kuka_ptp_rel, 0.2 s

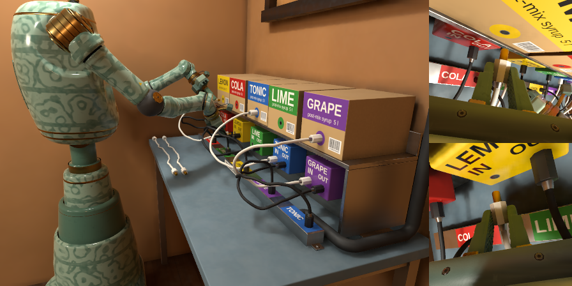R joints 44 2 -46 59 42 -58 61, 607 0 902, 53 35 -77, 0 -91 -41, 20. L joints 35 11 -9 87 66 -93 51, 605 158 1037, 53 -48 -70, 0 -82 57, 20. Torso joints 439. Base. Camera 160 -1269 1253, 29 91 -28, 95 -30 -1

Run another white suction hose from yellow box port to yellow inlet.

R: PTP_REL {A1 1.50, A2 -0.36, A3 0.34, A4 -2.47, A5 1.31, A6 0.84, A7 -1.88}
R: GRIP(0.0)
L: PTP_REL {A1 1.86, A2 0.17, A3 0.25, A4 -2.79, A5 0.45, A6 0.51, A7 -1.38}
L: GRIP(0.0)
